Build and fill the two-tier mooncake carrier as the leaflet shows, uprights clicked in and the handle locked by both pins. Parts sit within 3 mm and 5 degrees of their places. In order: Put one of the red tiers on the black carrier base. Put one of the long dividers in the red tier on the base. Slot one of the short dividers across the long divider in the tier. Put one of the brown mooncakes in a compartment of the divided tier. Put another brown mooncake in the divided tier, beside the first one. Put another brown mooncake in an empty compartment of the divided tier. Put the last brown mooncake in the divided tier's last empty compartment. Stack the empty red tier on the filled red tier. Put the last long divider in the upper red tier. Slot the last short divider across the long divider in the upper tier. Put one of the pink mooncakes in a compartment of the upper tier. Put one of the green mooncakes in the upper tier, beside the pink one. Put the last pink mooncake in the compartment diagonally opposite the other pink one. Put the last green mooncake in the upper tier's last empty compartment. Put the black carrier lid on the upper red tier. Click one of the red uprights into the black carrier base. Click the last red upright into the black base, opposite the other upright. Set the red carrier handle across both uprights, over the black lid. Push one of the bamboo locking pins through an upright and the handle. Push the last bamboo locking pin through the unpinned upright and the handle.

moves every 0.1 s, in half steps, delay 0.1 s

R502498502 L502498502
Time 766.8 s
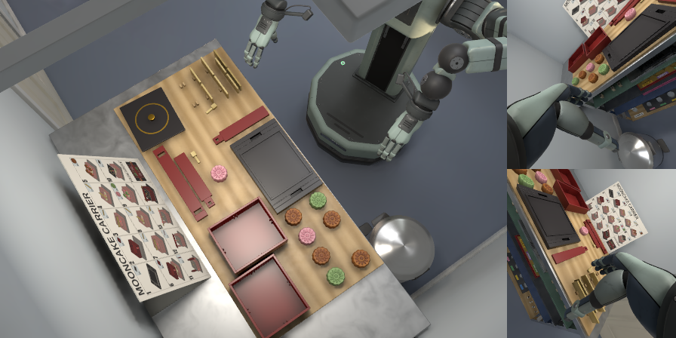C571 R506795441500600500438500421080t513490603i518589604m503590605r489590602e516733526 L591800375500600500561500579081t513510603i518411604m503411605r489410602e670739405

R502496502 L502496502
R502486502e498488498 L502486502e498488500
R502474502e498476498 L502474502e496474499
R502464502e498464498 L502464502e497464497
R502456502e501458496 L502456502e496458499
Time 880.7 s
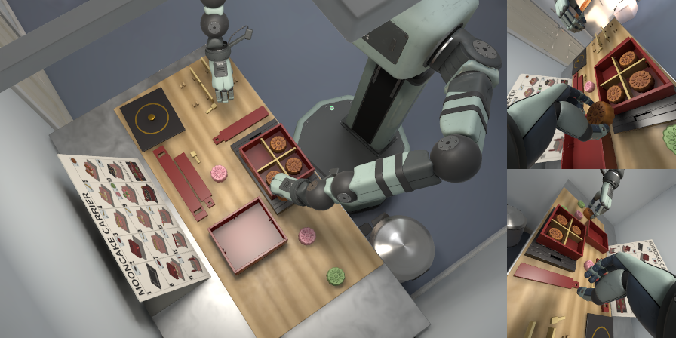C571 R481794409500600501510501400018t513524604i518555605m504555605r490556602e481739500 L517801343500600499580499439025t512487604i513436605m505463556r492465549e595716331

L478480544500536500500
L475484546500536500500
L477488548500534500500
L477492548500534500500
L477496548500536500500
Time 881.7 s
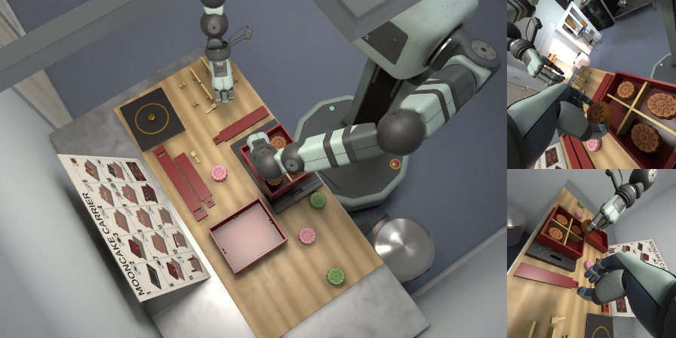C571 R481794409500600501510501400018t513524604i518555605m504555605r490556602e481739500 L503800368500600498524498403025t512487604i513436605m505463556r492465549e570719348

L487532532500532500500
L496540518500528500500
L501532506500518500500
L503514503500508502500
hold
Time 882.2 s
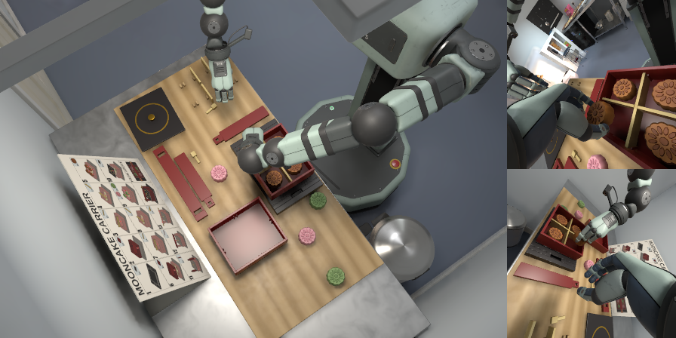C571 R481794409500600501510501400018t513524604i518555605m504555605r490556602e481739500 L500808372500600498503498400025t512487604i513436605m505463556r492465549e562728354

L504498499
hold
hold
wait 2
L506498499
hold
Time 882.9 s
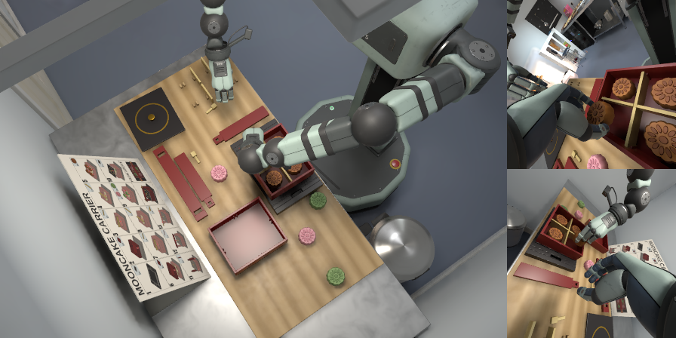C571 R481794409500600501510500400018t513524604i518555605m504555605r490556602e481739500 L500808372500600498503498400025t512486604i513436605m505463556r492465549e563727354

hold
hold
L502512500500500498500
L502526500
L503534503
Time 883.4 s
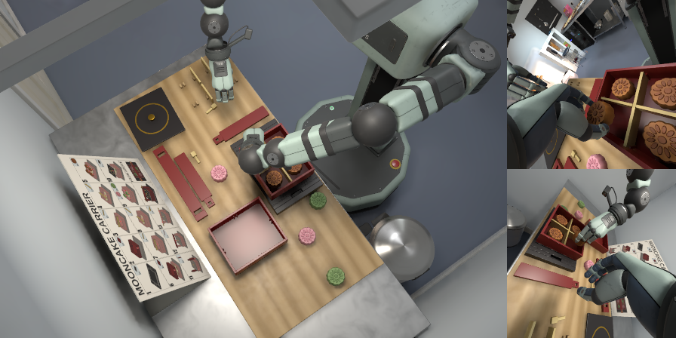C571 R481794409500600501510500400018t513524604i518555605m504555605r490556602e481739500 L500810372501600498503498400025t512486604i513436605m505463556r492465549e562730354

L504536501
L504534499
L504528499
L504520501
L504514501
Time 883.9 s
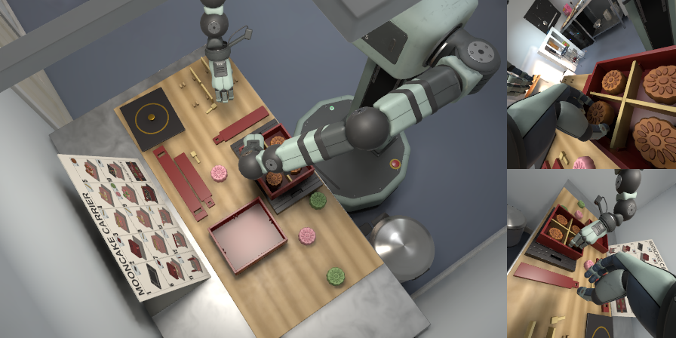C571 R481794409500600501510501400018t513524604i518555605m504555605r490556602e481739500 L500819372501600498503498400025t512486604i513436605m505463556r492465549e560736355

L504506501
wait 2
Lt500497500i500503500
Lt500499500i500500501
Lt500501500i500499500
Lt500501500
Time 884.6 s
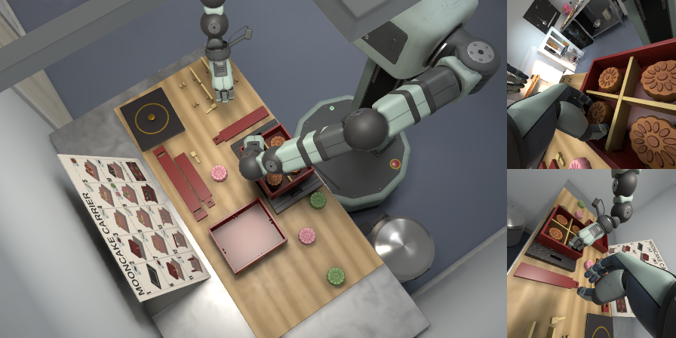C571 R481794409500600501510500400018t513524604i518555605m504555605r490556602e481739500 L500820372501600498503498400026t512487604i512435606m505463556r492465549e560737355

Lt500501500i500499499
Lt500501500i500499500
Lt500505500i500495500
Lt500506500i500494500m500501503r500501503
Lm500501504r500501504
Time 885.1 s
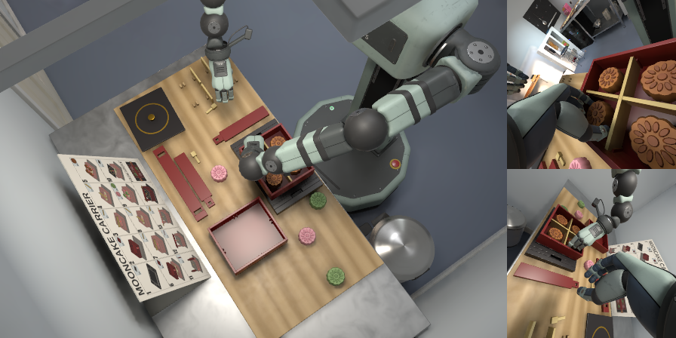C571 R481794409500600501510500400018t513524604i518555605m504555605r490556602e481739500 L500820372501600498503498400034t512493604i512429605m505463558r492465551e560737355

Lm500500505r500501504
Lr500501503
Li500498500m500500502
hold
Lr500500501
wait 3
Li500498500
L503498503
hold
hold
R509494486498504502500t500496500i500503500m500503500r500503500 L504476501
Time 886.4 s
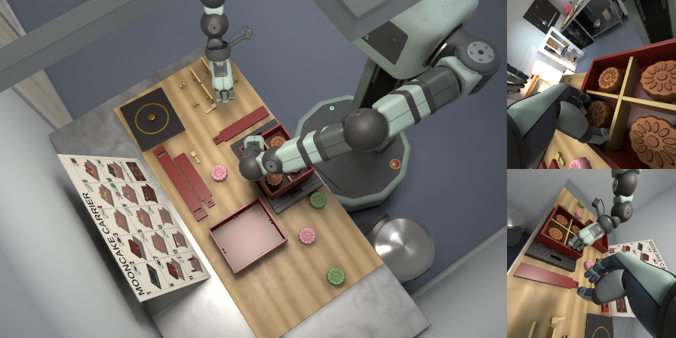C571 R481794409500600501510501400018t513524604i518555605m504555605r490556602e481739500 L500820372501600498503498400036t512495604i513428605m505464562r492466555e560737355

R515492469493510503500 L504454499500498500500i500497500
R524494448491516504500t500497500r500502500 L511440486500486500500
R531498433488522506500 L523436472500472500500i500499500
R535504418486524507500 L535442454500466502500i500501500
R539508410486526507500 L543454444502466500500i500502500e563456446
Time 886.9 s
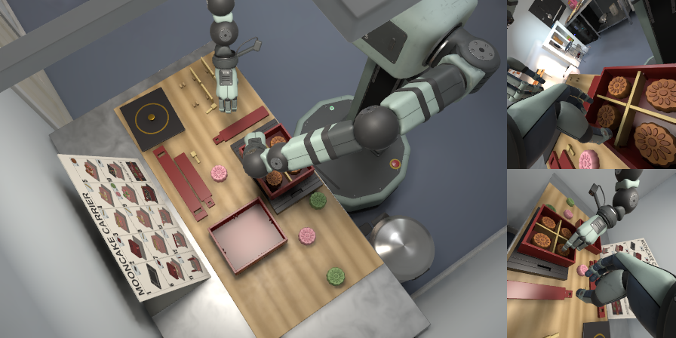C571 R486794397496600493496493400025t512520604i518558605m504558605r490559602e477740489 L503807368501600498517498401037t512495604i513426605m505464562r492466555e569723348

R539512408484528507500e486518405 L546464439502464500500e567468447
R539516410484530507500e492524398 L549468437500464500500e568472454
R536518412484530507500e502526390 L549472437500466500500
R536518412484528507500 L549472437500466500500
R538522414484528507500 L551476436500464500500
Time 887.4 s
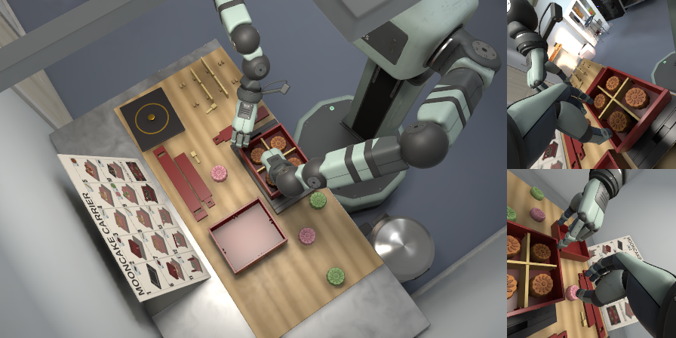C571 R496798369487597480468477408025t512520604i518558605m504558605r490559602e476745461 L517798350500600499551499414037t512495604i513427605m505464562r492466555e588714335

R538524414484528507500 L552478434498464500500
R538526412484528509500e546538387 L552482434498464500500
R538528414484528509500e557546394 L549482435500466500500
R537532418484528507500 L549486435500466500500
R534536420484528507500 L549488437500466500500
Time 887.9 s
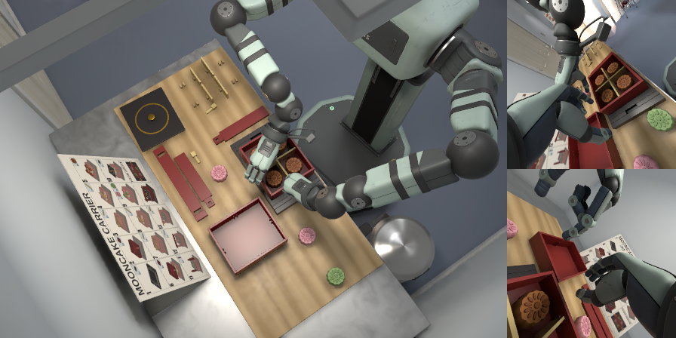C571 R506806345475592471448462424025t512520604i518558605m504558605r490559602e489755431 L530793332500600499576500436037t512495604i513427605m505464562r492466555e607710330

R534540422484528507500 L543494446500470500500
R530542429484528507500 L534498458500476500500
R522540448487522505500 L519500480
R513534468491516504500 L505498495498496498500
R503520486493508503500
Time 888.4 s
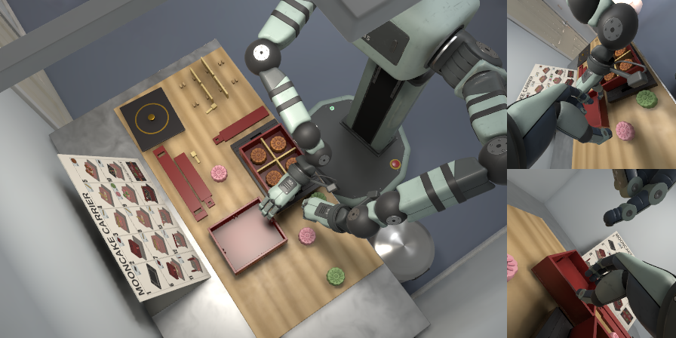C571 R513817327463587468435451442025t512520604i518558605m504558605r490559602e509762414 L538793322500600500587500450037t512495604i513427605m505464562r492466555e616710328

hold
R499498504
hold
hold
hold
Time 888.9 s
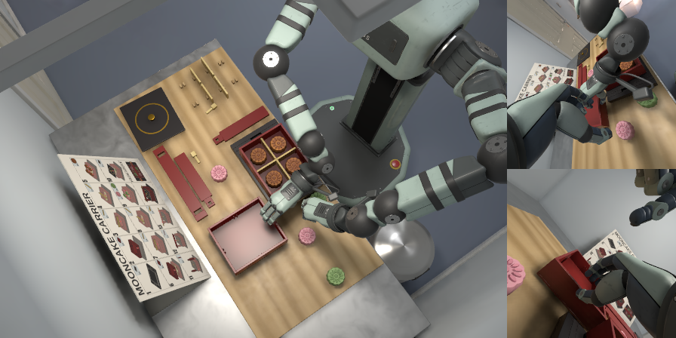C571 R513818327462587467434450444025t512520604i518558605m504558605r490559602e510762413 L537793322501600499587499450037t512495604i513427605m505464562r492466555e616710328

R499498506 L499498504
L497498505
hold
R499498506
hold
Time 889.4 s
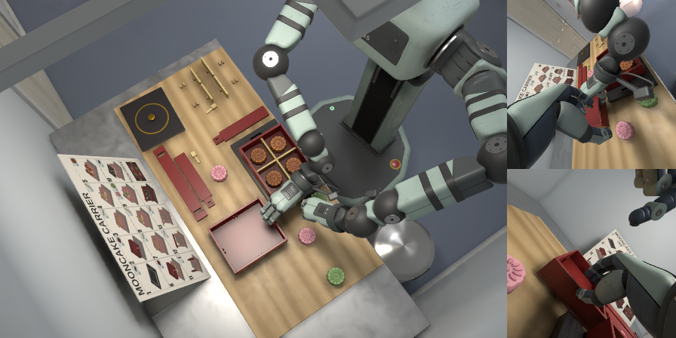C571 R512818327463587467434450444025t512520604i518558605m504558605r490559602e510762413 L537792322501600499587499450037t512495604i513427605m505464562r492466555e615710328

hold
R497512503500500498500
R495524505
R497526505
R499524504
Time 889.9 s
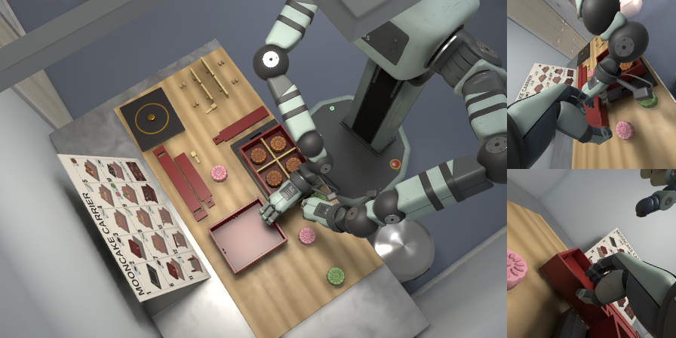C571 R512822327463587467434451444025t512520604i518558605m504558605r490559602e510763413 L537793322501600499587499450037t512495604i513427605m505464562r492466555e615710328

R501518504
R501512504
R501506504
hold
hold
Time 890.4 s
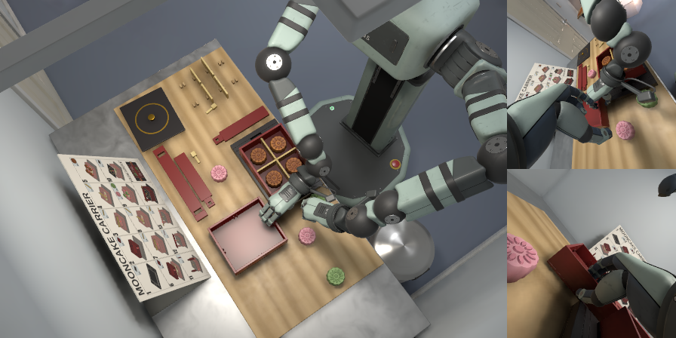C571 R512826327463587467434451444025t512520604i518558605m504558605r490559602e511764413 L537792322501600499587499450037t512495604i513427605m505464562r492466555e615710328

R500498502
hold
Rt501508500i500496500m499495501r500494500
Rt501512499i501491497m500491496r499496501
Rt501513499i501491498m500491497r499496501
Rt502514497i500491497m500491496r500495500
Rt502515496i499492497m500492496r500494500
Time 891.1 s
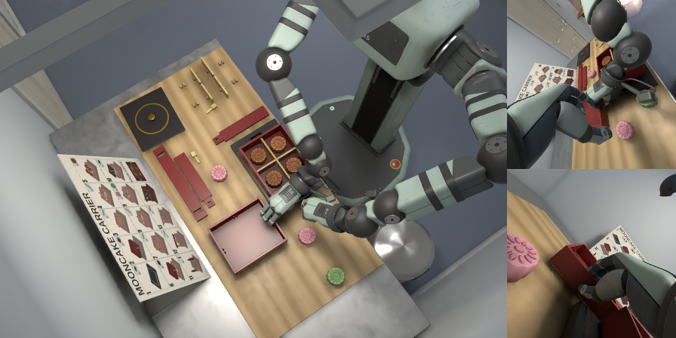C571 R512826327463587467434451443007t513530604i519550603m504549602r489554603e512764413 L537793322501600499587499450037t512495604i513427605m505464562r492466555e615710328

Rt502517494i499492496m500492495r501494499
Rt501518493m501492495r501495499
Rt501519493
hold
Rm500494497
Rt500517493i499491497r499498499
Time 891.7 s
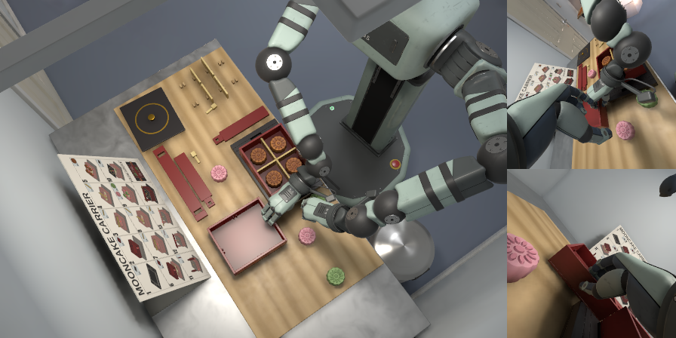C571 R512826327463587467434451443004t514534604i518551603m503549602r489547603e512764413 L537793322501600499587499450037t512495604i513427605m505464562r492466555e615710328

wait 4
R499500504
hold
hold
R499490504
R499476506
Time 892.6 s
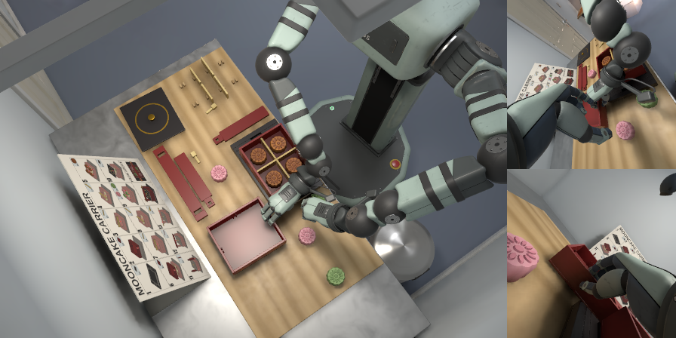C571 R512826328464587467434451443004t514534604i518551603m503549602r488547602e511763413 L537793322501600499587499450037t512495604i513427605m505464562r492466555e615710328

R500454510500500500500
R501434521r501499500
R499420541i500492497r502499500 L501498504
R496414556500500500500r502498499
R492424562502494500500r502497499
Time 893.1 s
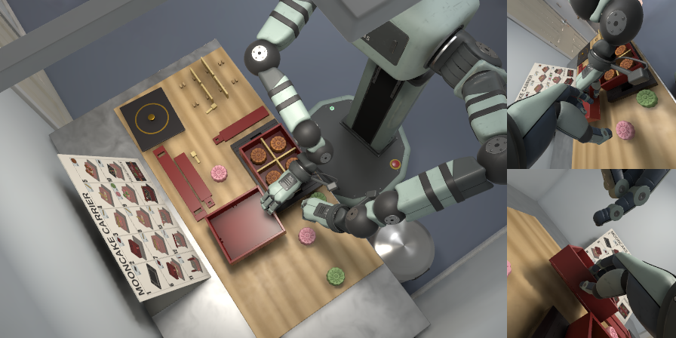C571 R511808335464588467434452443004t514534604i518552604m503549602r490547603e502765420 L537793322501600499587499450037t512495604i513427605m505464562r492466555e615710328

R493438560500484502500r501496498
R495452552498474502500i499491497r500496498
R494460546498466500500
R494466544500464500500e428394558
R494470546500464500500e438378568
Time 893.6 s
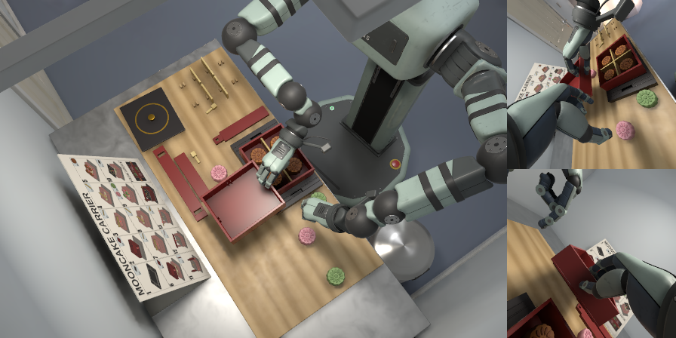C571 R509796348473587459450451428004t515534604i518552604m503549602r490545602e487756436 L537793322501600499587499450037t512495604i513427605m505464562r492466555e615710328

R493472548500464498500e450384577
R493472548498462498500e461410590
R493472548498462498500
R491472547498462500500
R491478547498462500500
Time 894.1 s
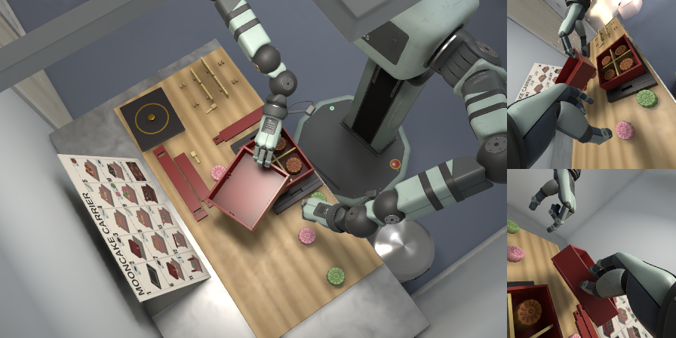C571 R507790360490588453477452415004t515534604i518552604m503549602r490545601e477735460 L537793322501600499587499450037t512495604i513427605m505464562r492466555e615710328

R493480548498462500500
R493482548498464500500
R493488550498464498500
R493494550498462498500
R493498550498462498500
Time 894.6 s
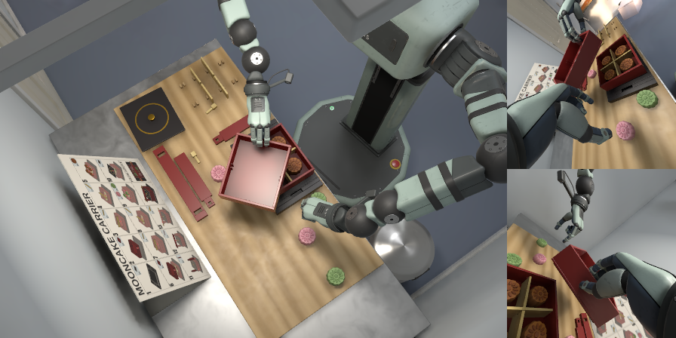C571 R506786373508588452507452413004t515534604i518552604m503549602r490545601e476735482 L537793323501600499587499450037t512495604i513427605m505464562r492466555e615710328

R493504550498464498500
R493514548498464500500
R495522542500462500500
R496530536500462498500
R498538526498462498500
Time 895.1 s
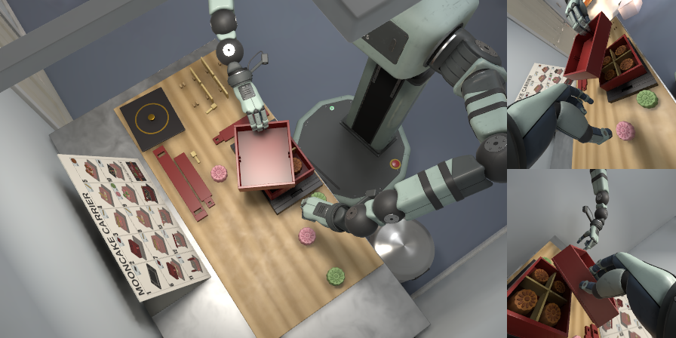C571 R504792386527587459538451422004t515534604i518552604m503549602r490545601e478736490 L537793323501600499587499450037t512495604i513427605m505464562r492466555e615710328

R500544518498464498500e492518474
R500544510500468498500e492520463 Le501508496
R501540504500476498500
R502524502498486500500
hold
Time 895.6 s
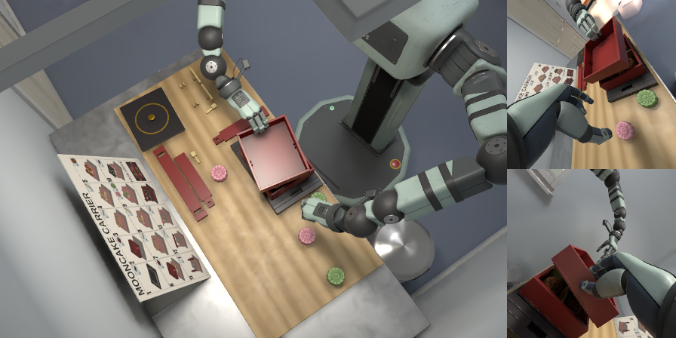C571 R504802387536587466554450432004t515534604i518552604m503549602r490545601e476740483 L537793322501600499587499450037t512495604i513427605m505464562r492466555e616711328

hold
R503496503
hold
R500498500498492500500
R496500501494482499500
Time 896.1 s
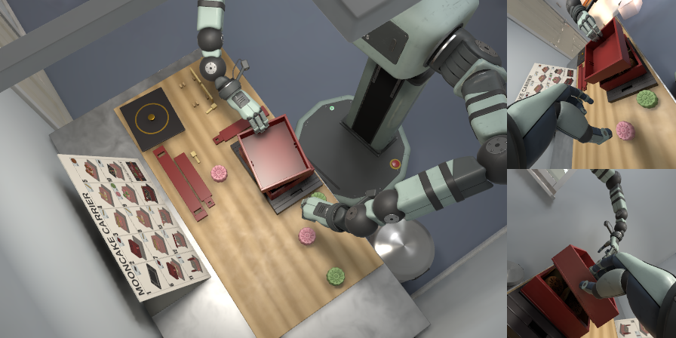C571 R504802388537586466556450433004t515534604i518552604m503549602r490545601e476740482 L537793323501600499587499450037t512495604i513427605m505464562r492466555e616711328

R498500502492476498500
R498498502494478499500
R500498502496488499500
R502498502498496500500
hold
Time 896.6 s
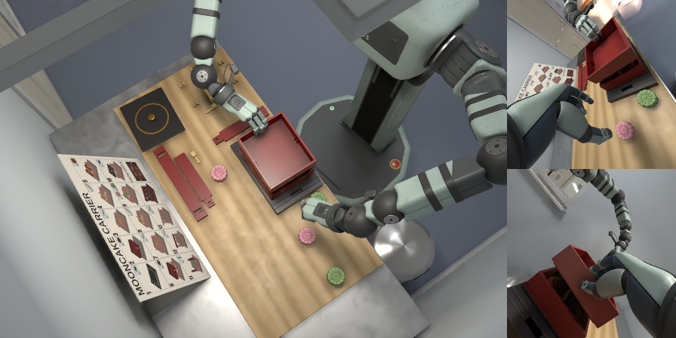C571 R503802388543585469564447444004t515534604i518552604m503549602r490545601e475740477 L537793322501600499587499450037t512495604i513427605m505464562r492466555e616710328

hold
hold
hold
R502498500
R504498499
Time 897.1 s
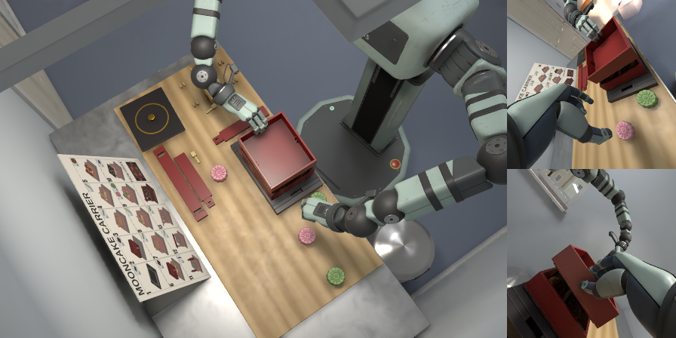C571 R503802388543585469564447444004t515534604i518552604m503549602r490545601e475740477 L537793322501600499587499450037t512495604i513427605m505464562r492466555e616711328

hold
hold
hold
R500506502
R499514504
R501516504
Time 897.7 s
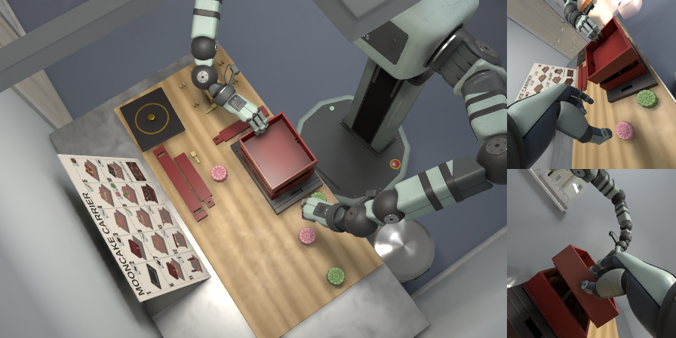C571 R503804387543585469564447444004t515534604i518552604m503549602r490545601e475741476 L537793323501600499587499450037t512495604i513427605m505464562r492466555e616711328

R502512502
R502508500
R500504498
R499500494
R500500492496498499500
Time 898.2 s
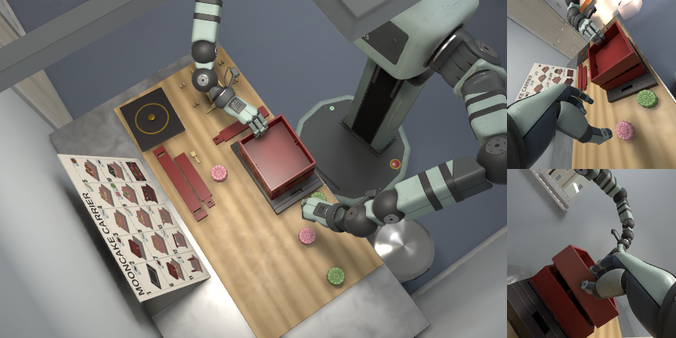C571 R503807387543585469564447444004t515534604i518552604m503549602r490545601e475742475 L537793323501600499587499450037t512495604i513427605m505464562r492466555e616710328

R501504496494500501500
R502508502491500502500
R505512505491500502500
R505514507491500502500
R503508505494500501500
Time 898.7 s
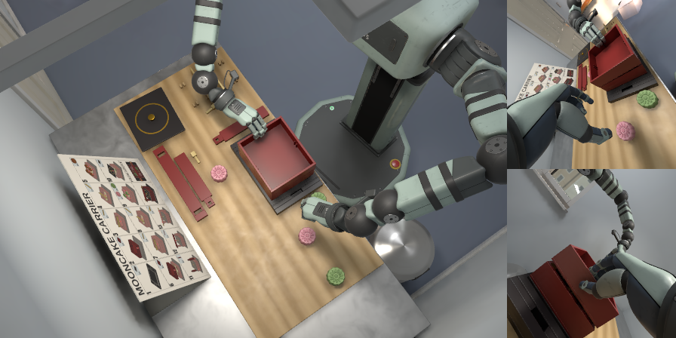C571 R503809387542584464565445447004t515534604i518552604m503548602r490544601e475745475 L537793323501600499587499450037t512495604i513427605m505464562r492466555e616711328

R503502505496500499500
hold
hold
R502500502
hold
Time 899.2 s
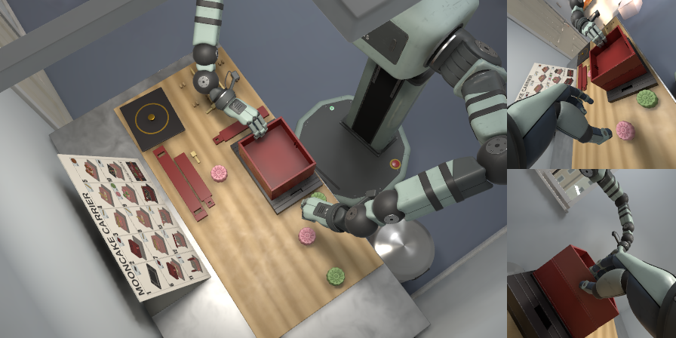C571 R503810387542583462565444449004t515534604i518552604m503549602r490545601e475745475 L537793322501600499587499450037t512495604i513427605m505464562r492466555e616711328

R502500502500500500500t499512495i500493498m501495498r499501501
Rt500504498i500498499m500498499r500501500
Rt500499500i500500499m499500500
Ri500501500m500501500
Rt500499500m500501500r500501500
Rt500499500i500501500m500501500r500501500
Rt500497500i500502500m500503500r500503500
Rt499491500i500507500m500508501r500508500
